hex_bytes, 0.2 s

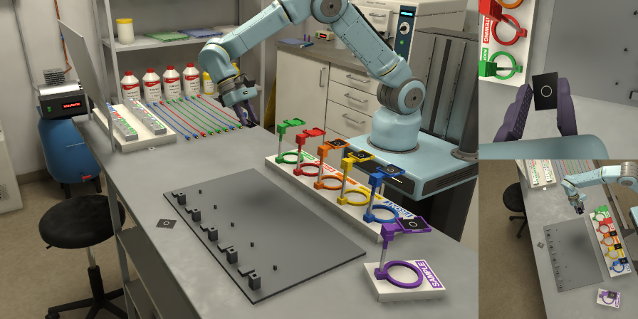R 12 419 1102, 40 84 -37, -63 -4 -77, 33. Base. Camera 612, 0 44 90, 100 1 0

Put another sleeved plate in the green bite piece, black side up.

9255DA8AFA6F8C0414FB2800800800
